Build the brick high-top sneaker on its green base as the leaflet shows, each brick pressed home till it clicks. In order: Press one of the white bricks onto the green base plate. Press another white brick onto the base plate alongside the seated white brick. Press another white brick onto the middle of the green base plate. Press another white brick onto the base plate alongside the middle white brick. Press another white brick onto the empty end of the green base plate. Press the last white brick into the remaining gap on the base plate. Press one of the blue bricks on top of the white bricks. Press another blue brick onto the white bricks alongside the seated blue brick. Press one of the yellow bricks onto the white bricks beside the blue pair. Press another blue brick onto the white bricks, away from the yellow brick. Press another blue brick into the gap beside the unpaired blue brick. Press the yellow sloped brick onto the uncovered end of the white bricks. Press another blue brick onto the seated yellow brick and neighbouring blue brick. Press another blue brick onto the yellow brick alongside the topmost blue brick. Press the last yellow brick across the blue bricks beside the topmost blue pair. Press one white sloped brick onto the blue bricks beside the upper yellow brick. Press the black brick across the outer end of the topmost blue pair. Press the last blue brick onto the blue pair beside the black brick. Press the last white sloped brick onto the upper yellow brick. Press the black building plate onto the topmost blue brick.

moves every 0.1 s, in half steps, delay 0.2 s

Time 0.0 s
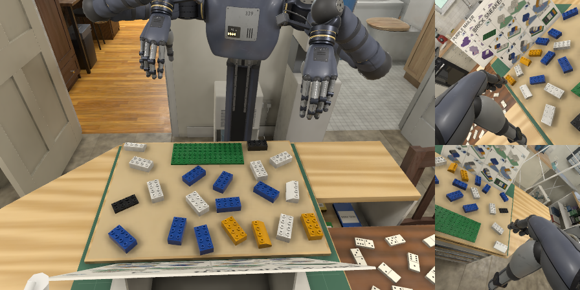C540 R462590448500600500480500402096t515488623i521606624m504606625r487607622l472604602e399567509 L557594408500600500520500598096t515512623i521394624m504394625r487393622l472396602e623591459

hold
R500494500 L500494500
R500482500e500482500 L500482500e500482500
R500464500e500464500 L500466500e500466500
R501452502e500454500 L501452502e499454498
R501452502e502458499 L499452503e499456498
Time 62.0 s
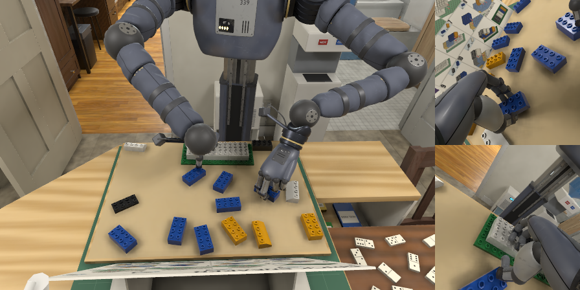C540 R488644409500599515505485599015t517526605i517567606m506544572r490541564l479539558e443565425 L536645379500600500562500578025t514474624i523435625m505434625r490458556l478459551e625580425

R491500501500538500500m500500502
R491500501502538499500m500500501
R493500500500538500500
R494502501500538500500
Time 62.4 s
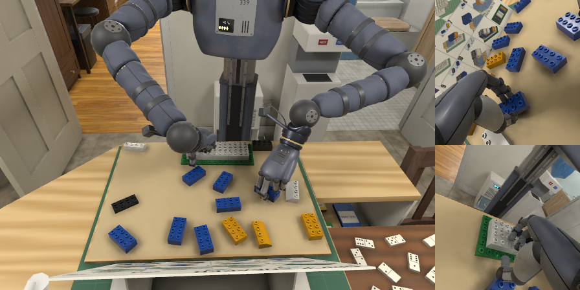C540 R487644409504599514532485594018t517524606i517571608m506544574r490541566l479539559e435564427 L536645378500600500562500578025t514474624i523435625m505434625r490458556l478459551e625580425

R494510501499532498500
R494526501499520498500
R498538501500508500500
R497548499
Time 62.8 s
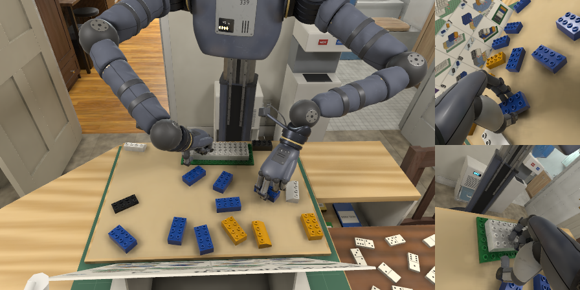C540 R486645410508599513554485583019t517524606i517571607m506544574r490541566l479539559e426565431 L536645378500600500562500578025t514474624i523435625m505434625r490458556l478459551e625580425

R496552498i499500505
R493550497i498500507
R492536495
R492506495i498500510
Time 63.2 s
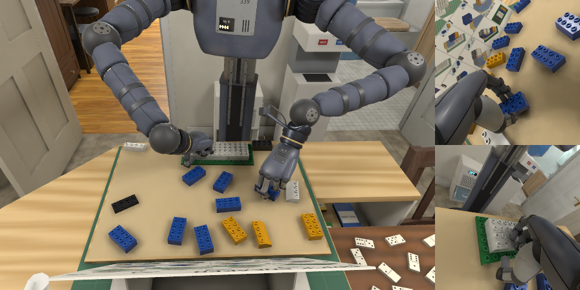C540 R486647410510598514555483581018t517524606i518569600m506544574r490541566l479539559e426567432 L536645379500600499562501578025t514474624i523434625m505434625r490458556l478459551e625580425

R493484497i498501511
R496488498i498503510
hold
hold
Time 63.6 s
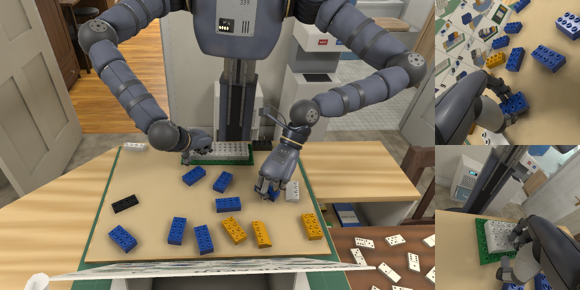C540 R486644410509599513556484582018t517524606i517569610m506544574r490541566l479539559e425566432 L536645379500600500562500578025t514475624i523435625m505434625r490458556l478459551e625580425

Ri499503501
hold
R500504500i499504500
Ri499504499
R500502500
R500496500500500500500i499502499
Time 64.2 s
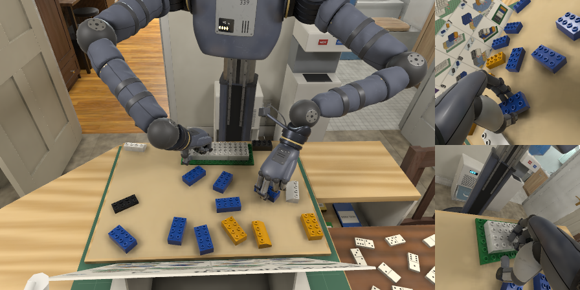C540 R485644410508599513556485582018t517524606i516570611m506544574r490541566l479539559e424565432 L536645379500600500562500578025t514475624i523435625m505434625r490458556l478459551e625580425

R500488500i500501499
R499482498i500499498
R501484497i500498498
hold
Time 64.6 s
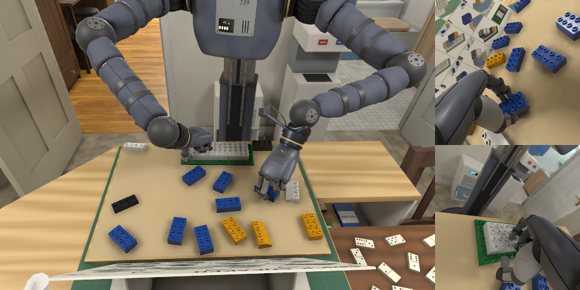C540 R485642410508599513556485582020t517523607i516573609m506544574r490541566l479539559e424564432 L536645379500600500562500578025t514475624i523435625m505434625r490458556l478459551e625580425

hold
Ri500499500
hold
R499500498500496500500 L498496501
R495500491500490500500 L496482505500496500500
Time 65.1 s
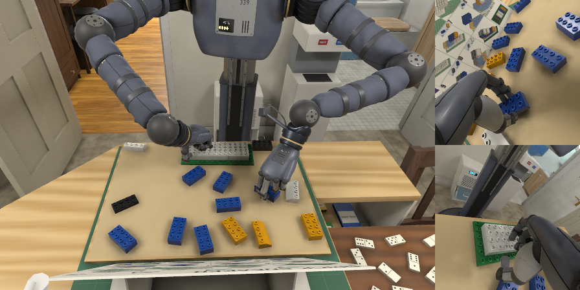C540 R486641410508599513556485582019t517523607i517571608m506544574r490541566l479539559e424563432 L536645379500600500562500578025t514475624i523435625m505434625r490458556l478459551e625580425

R491500482500480500500 L487468517498490501500
R486498473500466500500 L473462540497480502500
R482496467500454500500e563500473 L457464564498470504500
R479496459500446500500e576500471 L446472580498462504500
